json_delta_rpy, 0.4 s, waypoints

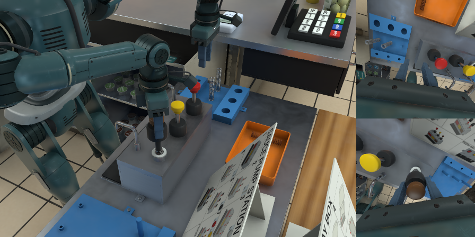R 452 -98 1027, 0 -1 -100, 63 -78 1, 50. L 451 205 1062, 0 -2 -100, 4 -100 2, 34. Base. Camera 790 -630 1567, -36 69 -63, 89 45 -1

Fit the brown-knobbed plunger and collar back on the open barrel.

{"right": {"position": {"x": 0.7, "y": -1.2, "z": -46.0}, "rotation": {"roll": 0.0, "pitch": -0.1, "yaw": 0.0}, "grip": 0.38}, "left": {"position": {"x": -0.6, "y": 38.2, "z": -0.3}, "rotation": {"roll": 0.4, "pitch": 0.2, "yaw": 0.0}}, "base": {"forward": -0.1, "left": 0.0, "turn_left": 0.0}}
